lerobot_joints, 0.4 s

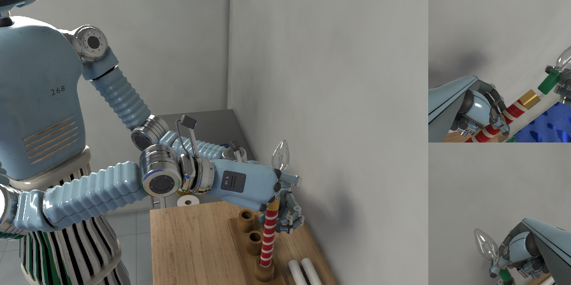R joints 60 24 -38 75 -121 36 -121, 665 144 330, -14 83 -54, 98 19 5, 2, tips 17 70 126, 16 107 128, 7 69 79, -9 64 58, -22 62 51. L joints 25 13 9 70 92 -37 9, 664 151 194, 18 -98 -1, -98 -18 0, 21, tips 16 -70 128, 25 -108 127, 7 -108 127, -9 -62 60, -21 -62 51. Torso joints 594. Camera 883 -390 791, -47 68 -56, 82 57 0
{"right_j1.pos": 60.4, "right_j2.pos": 24.2, "right_j3.pos": -37.6, "right_j4.pos": 74.8, "right_j5.pos": -120.6, "right_j6.pos": 36.3, "right_j7.pos": -120.6, "right_grip.pos": 2, "right_thumb_x.pos": 17.1, "right_thumb_y.pos": 69.8, "right_thumb_z.pos": 126.5, "right_index_x.pos": 16.4, "right_index_y.pos": 107.3, "right_index_z.pos": 127.7, "right_middle_x.pos": 6.7, "right_middle_y.pos": 68.6, "right_middle_z.pos": 79.2, "right_ring_x.pos": -9.4, "right_ring_y.pos": 63.9, "right_ring_z.pos": 58.2, "right_little_x.pos": -22.0, "right_little_y.pos": 62.0, "right_little_z.pos": 50.9, "left_j1.pos": 24.9, "left_j2.pos": 13.1, "left_j3.pos": 8.7, "left_j4.pos": 70.0, "left_j5.pos": 91.6, "left_j6.pos": -37.3, "left_j7.pos": 8.9, "left_grip.pos": 20, "left_thumb_x.pos": 15.9, "left_thumb_y.pos": -70.0, "left_thumb_z.pos": 127.5, "left_index_x.pos": 25.2, "left_index_y.pos": -107.7, "left_index_z.pos": 127.2, "left_middle_x.pos": 6.6, "left_middle_y.pos": -107.9, "left_middle_z.pos": 127.3, "left_ring_x.pos": -9.5, "left_ring_y.pos": -62.0, "left_ring_z.pos": 59.8, "left_little_x.pos": -21.5, "left_little_y.pos": -62.4, "left_little_z.pos": 51.5, "t1.pos": 594.3}

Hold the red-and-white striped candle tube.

{"right_j1.pos": 58.9, "right_j2.pos": 24.1, "right_j3.pos": -37.8, "right_j4.pos": 74.9, "right_j5.pos": -120.5, "right_j6.pos": 33.8, "right_j7.pos": -121.7, "right_grip.pos": 0, "right_thumb_x.pos": 16.2, "right_thumb_y.pos": 75.0, "right_thumb_z.pos": 125.6, "right_index_x.pos": 17.5, "right_index_y.pos": 99.7, "right_index_z.pos": 126.3, "right_middle_x.pos": 7.1, "right_middle_y.pos": 68.0, "right_middle_z.pos": 75.5, "right_ring_x.pos": -9.6, "right_ring_y.pos": 64.2, "right_ring_z.pos": 58.1, "right_little_x.pos": -21.4, "right_little_y.pos": 62.0, "right_little_z.pos": 50.6, "left_j1.pos": 24.9, "left_j2.pos": 13.1, "left_j3.pos": 8.7, "left_j4.pos": 70.0, "left_j5.pos": 91.6, "left_j6.pos": -37.3, "left_j7.pos": 8.9, "left_grip.pos": 6, "left_thumb_x.pos": 16.2, "left_thumb_y.pos": -75.0, "left_thumb_z.pos": 126.4, "left_index_x.pos": 24.7, "left_index_y.pos": -104.1, "left_index_z.pos": 126.6, "left_middle_x.pos": 6.6, "left_middle_y.pos": -104.6, "left_middle_z.pos": 126.7, "left_ring_x.pos": -10.4, "left_ring_y.pos": -64.0, "left_ring_z.pos": 58.0, "left_little_x.pos": -20.7, "left_little_y.pos": -62.3, "left_little_z.pos": 51.0, "t1.pos": 594.2}
